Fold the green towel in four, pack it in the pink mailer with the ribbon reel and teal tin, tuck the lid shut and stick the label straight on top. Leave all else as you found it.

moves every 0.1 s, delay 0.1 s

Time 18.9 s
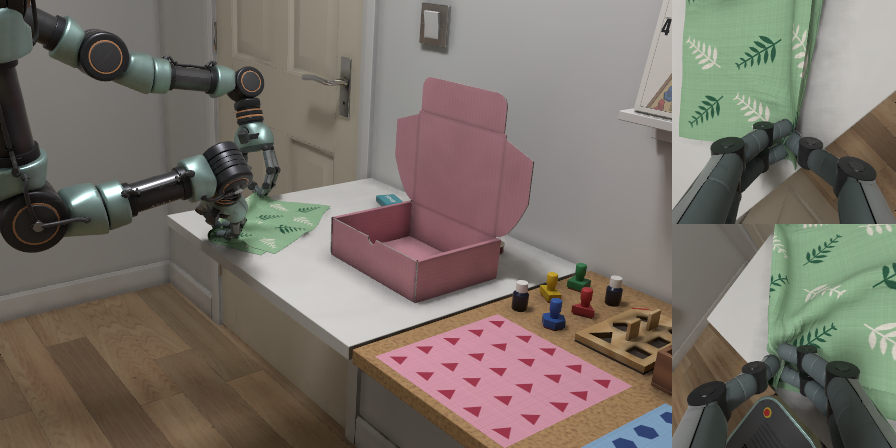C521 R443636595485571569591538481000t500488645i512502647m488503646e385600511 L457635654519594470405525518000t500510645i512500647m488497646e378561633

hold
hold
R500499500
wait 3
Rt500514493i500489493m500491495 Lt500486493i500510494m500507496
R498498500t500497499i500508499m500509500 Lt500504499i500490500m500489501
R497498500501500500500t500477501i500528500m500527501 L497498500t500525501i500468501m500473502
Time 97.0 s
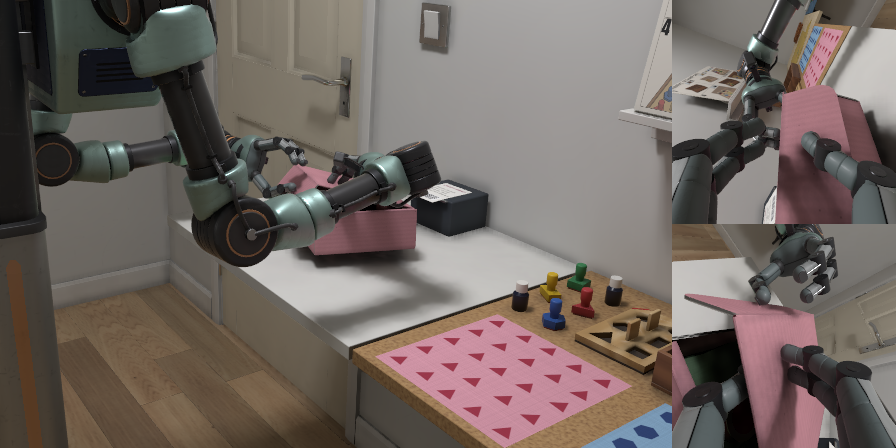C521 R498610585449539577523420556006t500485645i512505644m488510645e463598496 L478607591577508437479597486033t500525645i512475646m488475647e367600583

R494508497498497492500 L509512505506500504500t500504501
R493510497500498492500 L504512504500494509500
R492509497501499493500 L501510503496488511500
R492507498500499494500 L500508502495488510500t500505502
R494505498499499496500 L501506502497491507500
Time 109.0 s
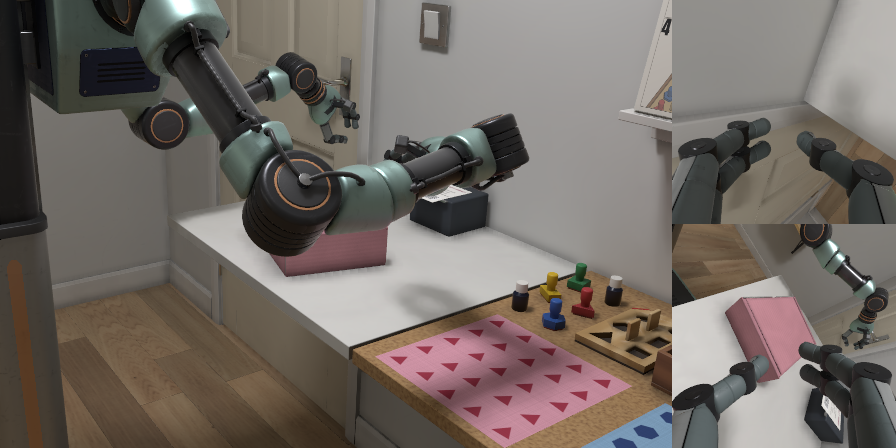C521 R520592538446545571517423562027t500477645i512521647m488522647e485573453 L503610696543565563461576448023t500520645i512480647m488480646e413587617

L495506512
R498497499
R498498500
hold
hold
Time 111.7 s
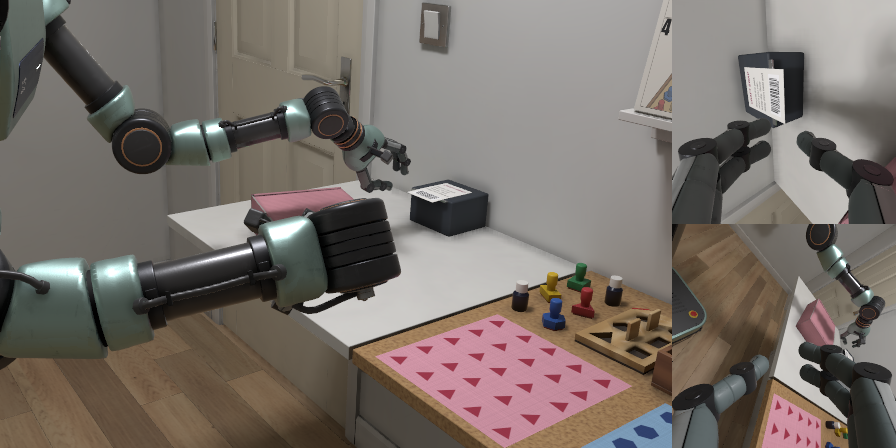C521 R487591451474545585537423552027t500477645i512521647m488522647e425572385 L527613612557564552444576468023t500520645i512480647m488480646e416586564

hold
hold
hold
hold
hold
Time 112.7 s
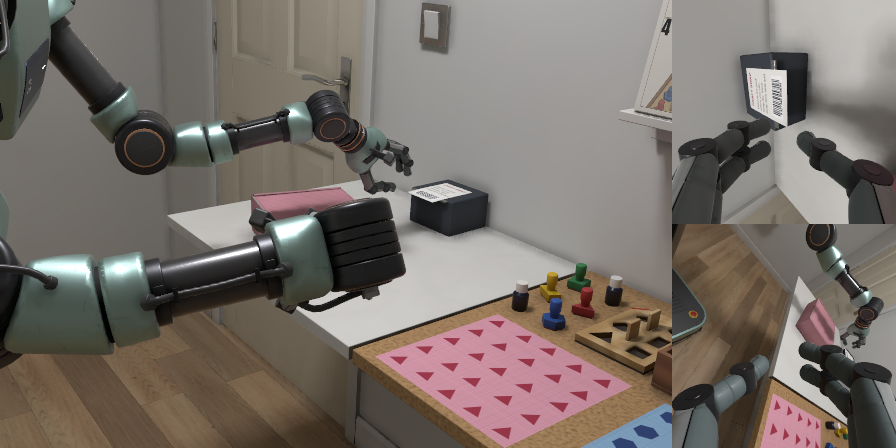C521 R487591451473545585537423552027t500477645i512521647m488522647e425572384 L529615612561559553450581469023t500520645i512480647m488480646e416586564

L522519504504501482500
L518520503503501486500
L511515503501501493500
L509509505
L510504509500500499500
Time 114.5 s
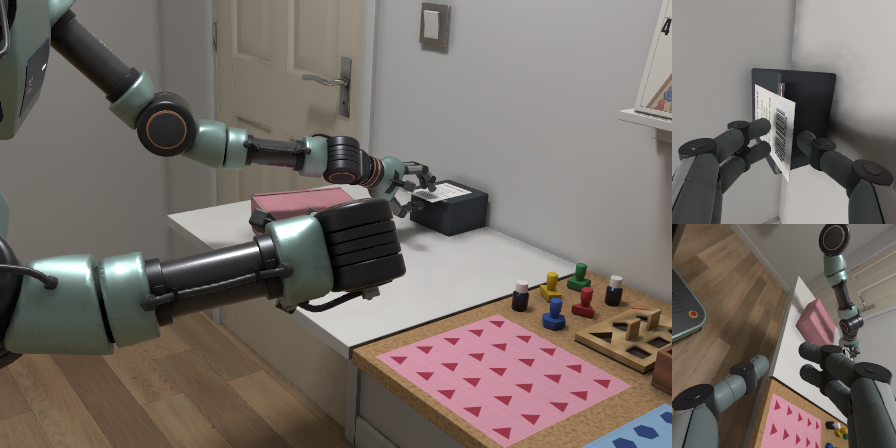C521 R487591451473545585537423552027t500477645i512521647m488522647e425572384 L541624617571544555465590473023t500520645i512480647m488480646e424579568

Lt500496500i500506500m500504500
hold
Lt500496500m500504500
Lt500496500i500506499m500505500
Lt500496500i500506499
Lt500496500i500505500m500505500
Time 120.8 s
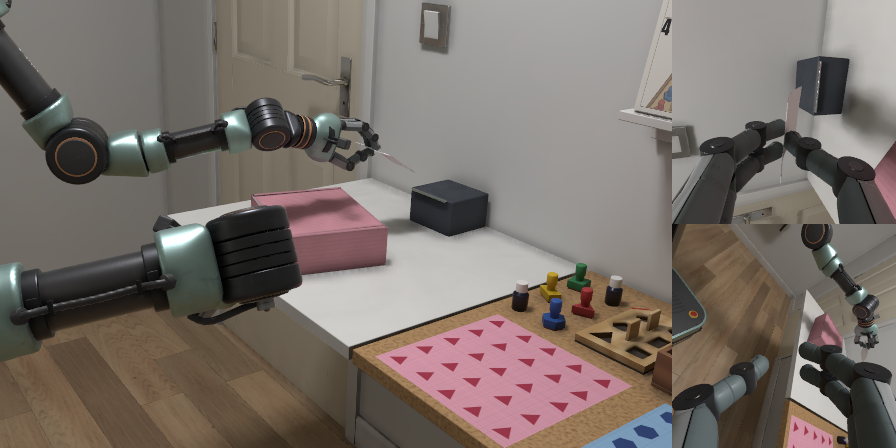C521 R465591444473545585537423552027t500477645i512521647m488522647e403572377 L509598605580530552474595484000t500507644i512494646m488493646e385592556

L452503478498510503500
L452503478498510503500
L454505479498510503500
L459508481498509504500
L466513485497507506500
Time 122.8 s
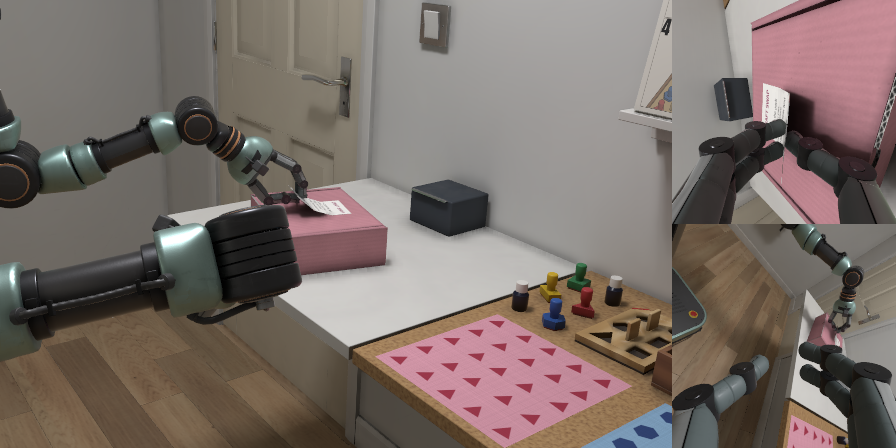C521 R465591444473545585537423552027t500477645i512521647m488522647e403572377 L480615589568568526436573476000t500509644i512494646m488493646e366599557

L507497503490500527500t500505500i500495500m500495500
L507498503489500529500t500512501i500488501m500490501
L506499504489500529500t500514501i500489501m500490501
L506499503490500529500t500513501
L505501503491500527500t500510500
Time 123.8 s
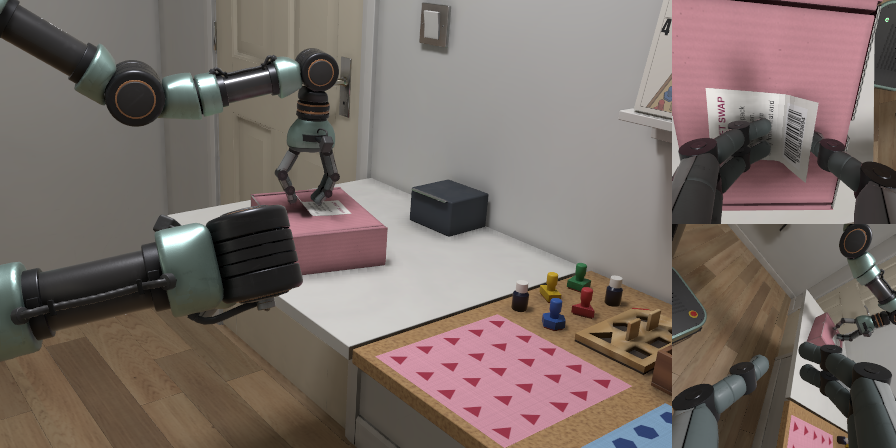C521 R465591444473545585537423552027t500477645i512521647m488522647e403572377 L484617591493600497407492464031t500528646i512480647m488480647e411567569

L498508500498500505500t500496500
L498508499t500495500
L499506500t500496499
L498504500i500501500m500501500
Lt500493498i500504499m500503499
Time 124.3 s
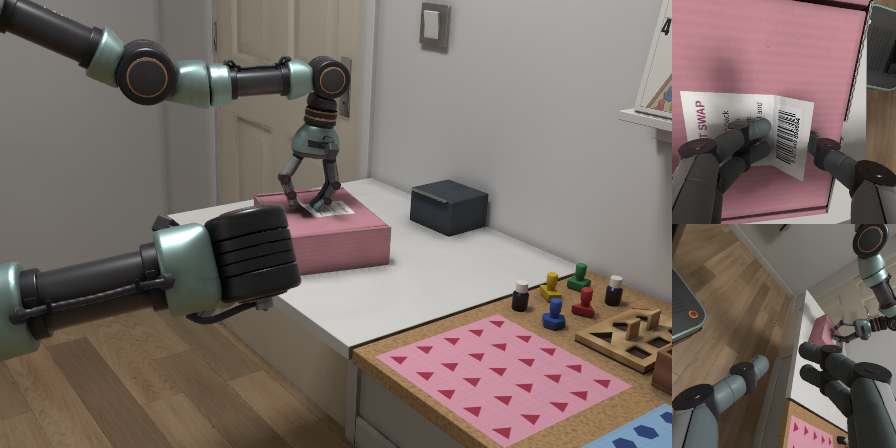C521 R465591444473545585537423552027t500477645i512521647m488522647e403572377 L484620590486599494408485464027t500525646i512480646m488481646e416558571

Lt500491497i500506498m500506498
Lt500490497i500506498m500506498
Lt500496499i500501500m500501500
L496502500501500498500t500508501i500489502m500490502
L495502499t500519502i500478502m500478502
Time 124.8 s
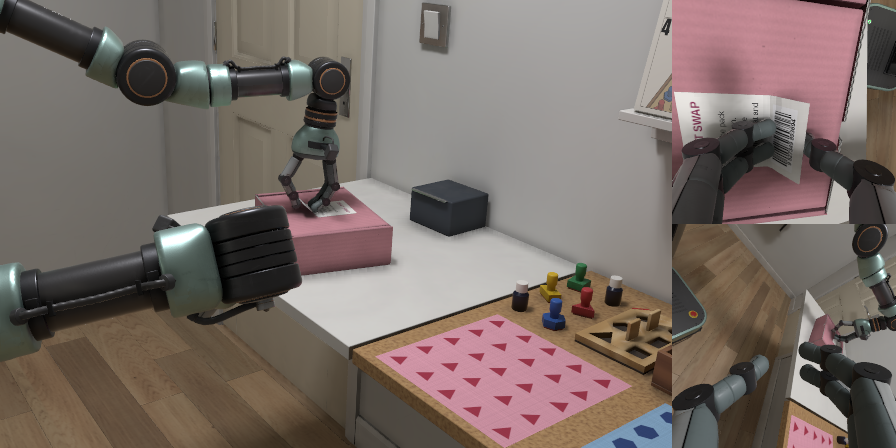C521 R465591444473545585537423552027t500477645i512521647m488522647e403572377 L484620590487599495408486464019t500520644i512484645m488483645e415560570

L494502499501500498500t500522501i500477501m500477501
L493502499t500523500i500473501m500473501
L492503499500500499500t500520499i500476500m500476500
L492503499i500478500m500478500
L495505500500499499500t500502500i500483500m500483500
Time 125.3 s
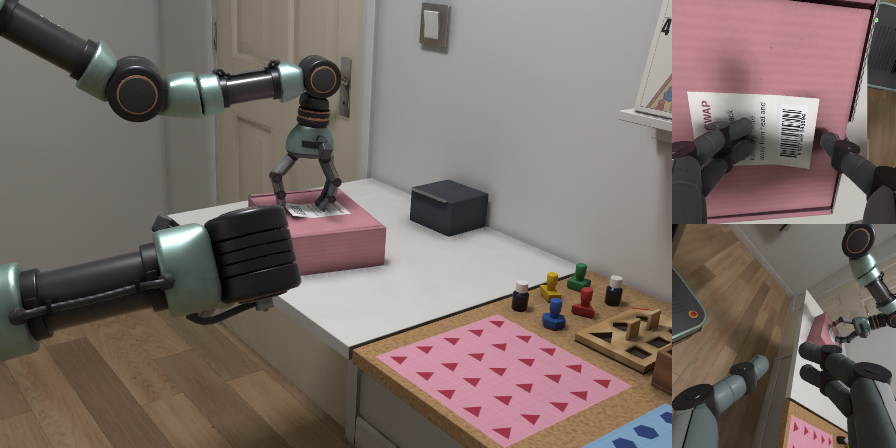C521 R465591444473545585537423552027t500477645i512521647m488522647e403572377 L482619589490599496407490464067t500545645i512461646m488461646e412565570

L496505500t500496501i500488500m500487500
L495505500500500500500t500494501m500491501
L495505500i500494501m500494501
L495505499500500500500i500497501m500497501
L495505499i500500501m500499501
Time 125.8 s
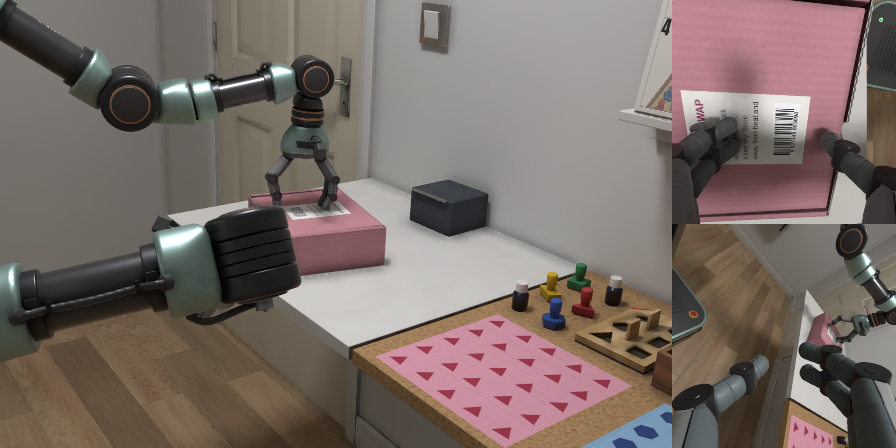C521 R465591444473545585537423552027t500477645i512521647m488522647e403572377 L481620589493600497407493464075t500542646i512450646m488451646e409570569

L494505499i500503501m500501501
L494504499499500501500i500505501m500503501
L493504499i500508501m500506501
L493504499i500509501m500508501
Li500510501m500510501
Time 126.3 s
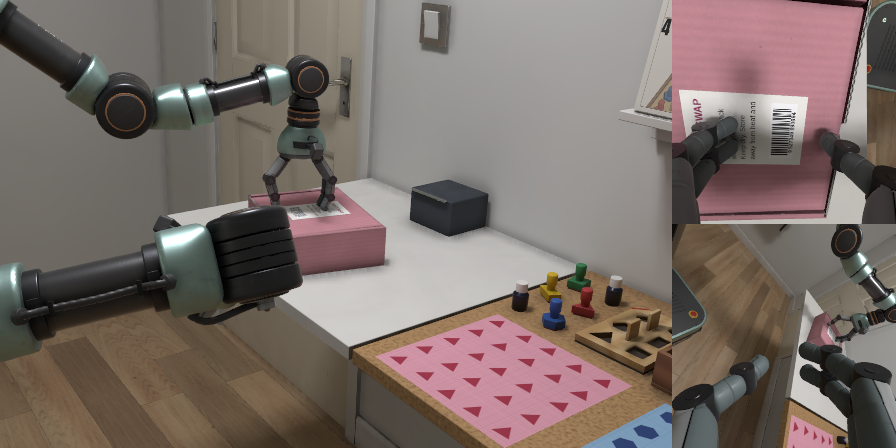C521 R465591444473545585537423552027t500477645i512521647m488522647e403572377 L480620589495600498407494464073t500542646i512453647m488450647e407572568

Li500509500m500510500
Li500508500m500510500
Li500507500m500509500
L496502500m500507500
L497498500i500505500
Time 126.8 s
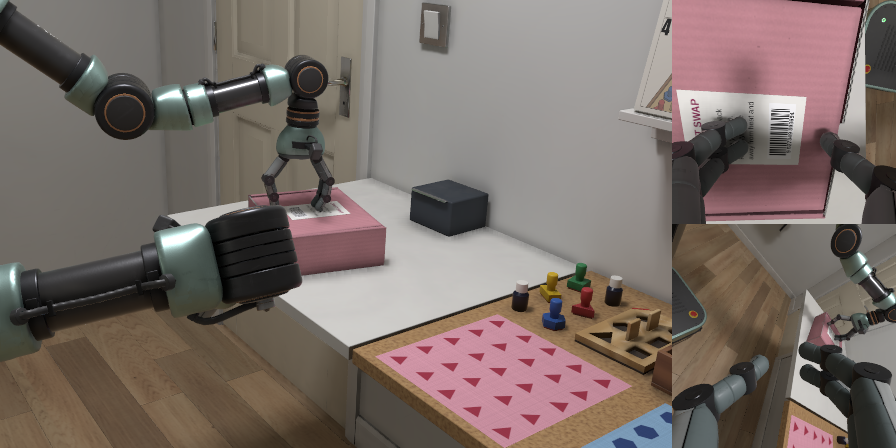C521 R465591444473545585537423552027t500477645i512521647m488522647e403572377 L480620588494600497407494464065t500542646i512459647m488461647e407572568

L502494501500500500500
L510492502501500497500i500502500m500498500
L517494502502500495500i500497500m500496500
L521498503502500494500
L518504503502501495500
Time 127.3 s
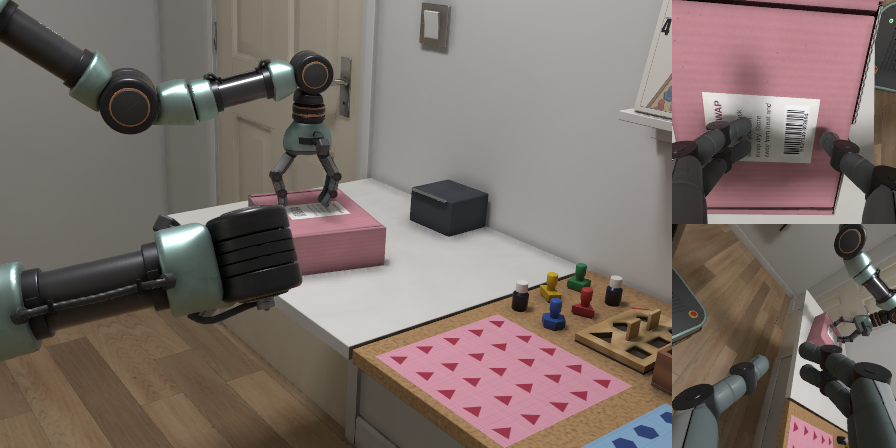C521 R465591444473545585537423552027t500477645i512521647m488522647e403572377 L486618589499600499407499463064t500542646i512461647m488461647e410568568

L509509502i500498500
L503511501501500498500
L500509501
L498507500m500499500
Li500498500
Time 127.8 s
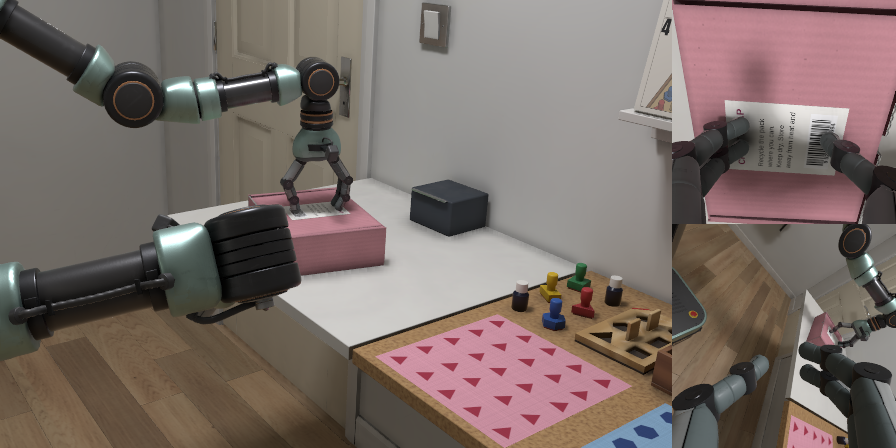C521 R465591444473545585537423552027t500477645i512521647m488522647e403572377 L489620590503600501407503464065t500542645i512460647m488459647e411567568

Li500498500
hold
Lm500499500
L498504500i500497500
L498500500
L497491500
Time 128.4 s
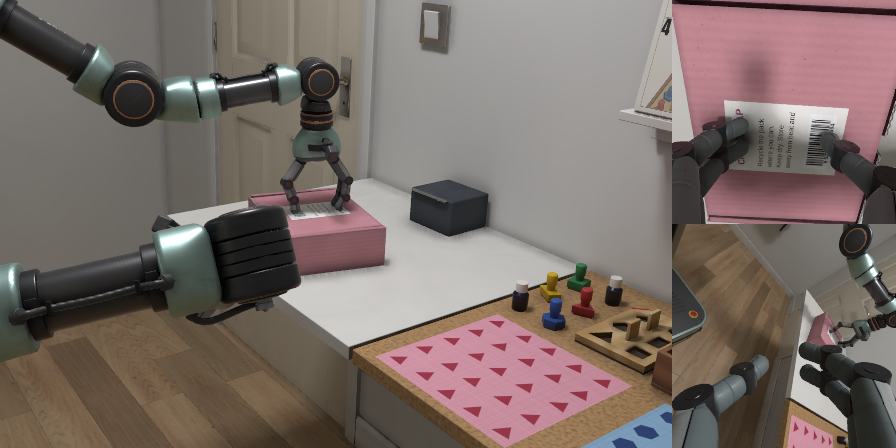C521 R465591444473545585537423552027t500477645i512521647m488522647e403572377 L489620590502600501407503464066t500542645i512459646m488459646e411567568

L496480500500500498500
L493468500501500494500i500501500
L488463499503500491500
L484459498505500487500
L481460498506500485500
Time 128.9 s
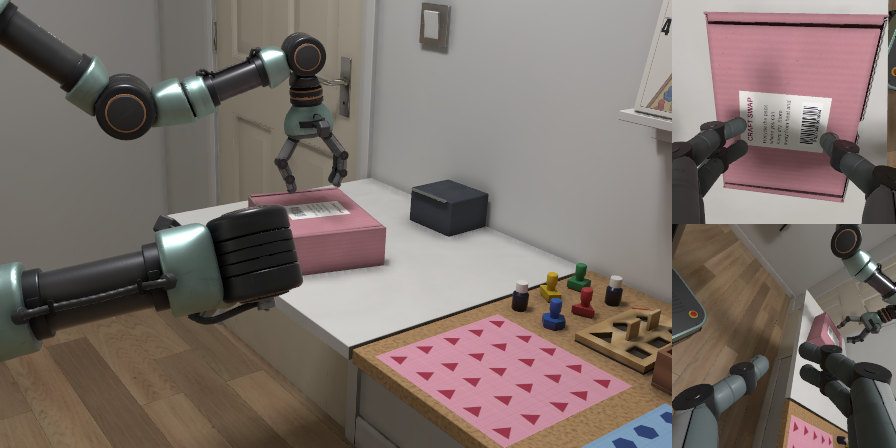C521 R465591444473545585537423552027t500477645i512521647m488522647e403572377 L486605589514599505408515464066t500542646i512459646m488459646e405575567

L481463498505500485500
L485472499504500488500
L491482499502500492500
L496492500
hold
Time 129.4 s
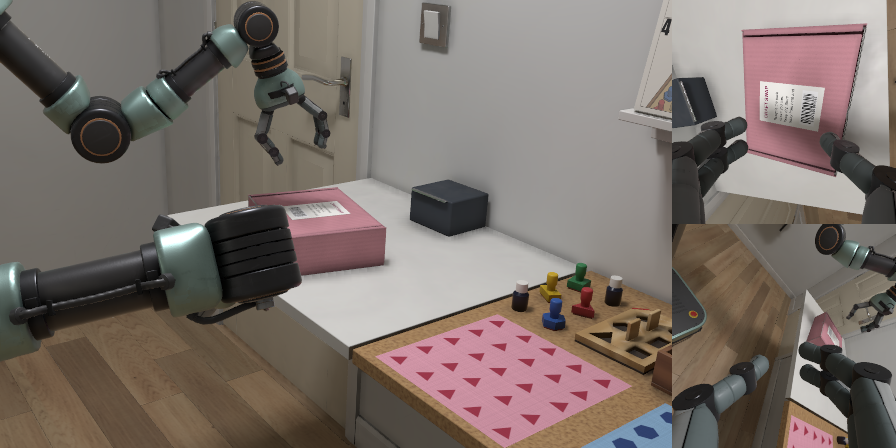C521 R465591444473545585537423552027t500477645i512521647m488522647e403572377 L480593588532594512412534466066t500542646i512459646m488459646e397582566

hold
hold
hold
hold
hold
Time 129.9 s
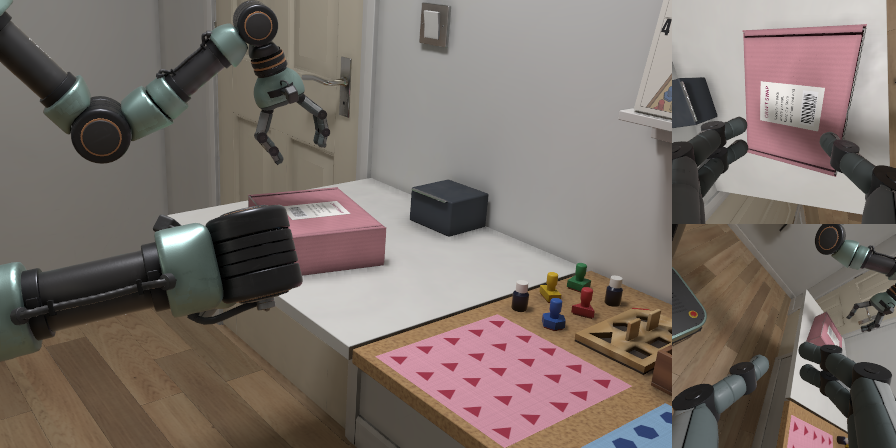C521 R465591444473545585537423552027t500477645i512521647m488522647e403572377 L480593588532594512412534466066t500542646i512459646m488459646e397582566

hold
hold
hold
hold
hold
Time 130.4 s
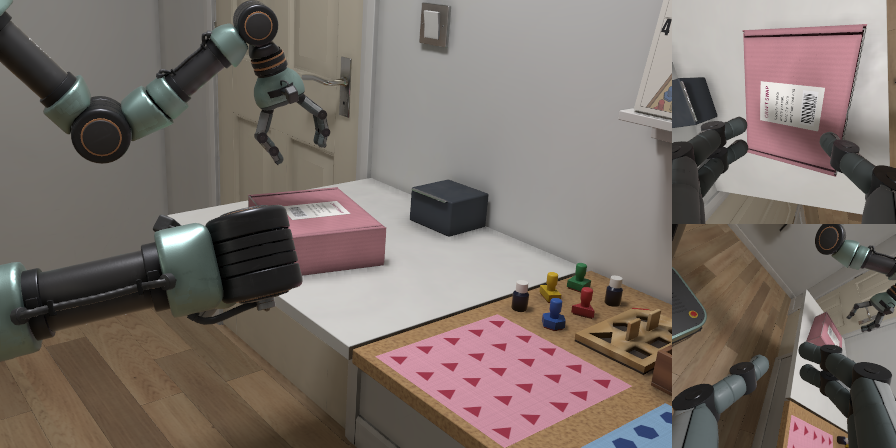C521 R465591444473545585537423552027t500477645i512521647m488522647e403572377 L480593588532594512412534466066t500542646i512459646m488459646e397582566

done
